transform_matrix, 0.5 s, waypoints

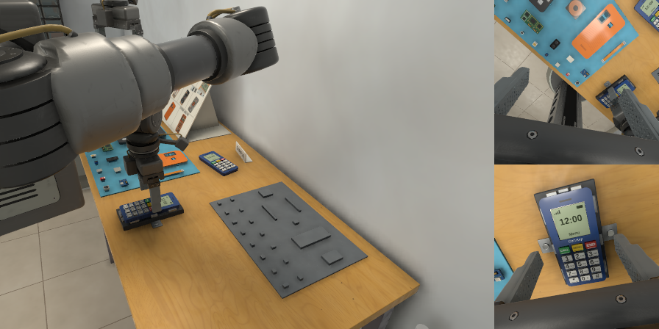R 312 22 904, 1 1 -100, -17 -99 -1, 88. L 381 264 1172, 0 0 -100, 39 -92 0, 110. Base. Camera 48 -606 1384, 58 64 -51, 76 -65 5
right matrix: 0.985 -0.171 0.010 0.312 -0.171 -0.985 0.007 0.022 0.009 -0.009 -1.000 0.904; gripper: 0.088
left matrix: 0.923 0.386 -0.002 0.381 0.386 -0.923 0.001 0.264 -0.002 -0.002 -1.000 1.172; gripper: 0.110
base: 0.000 0.000 0.000

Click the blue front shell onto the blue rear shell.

right matrix: 0.985 -0.170 0.010 0.329 -0.170 -0.985 0.010 0.019 0.008 -0.012 -1.000 0.969
left matrix: 0.923 0.386 -0.002 0.381 0.386 -0.923 0.002 0.264 -0.001 -0.002 -1.000 1.173
